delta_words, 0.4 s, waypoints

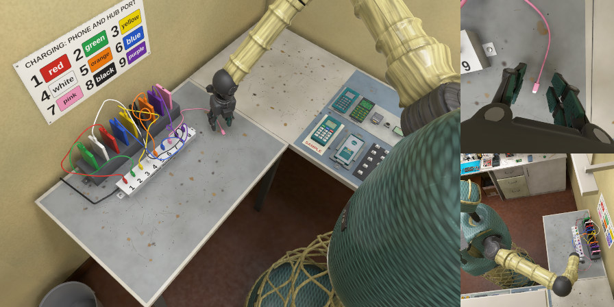R 39 1069 819, -3 100 7, 92 0 39, 50. Camera 1117, 6 84 53, 100 -7 0

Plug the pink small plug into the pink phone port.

R right 7 down 32 away 1 ccw 1 close 27
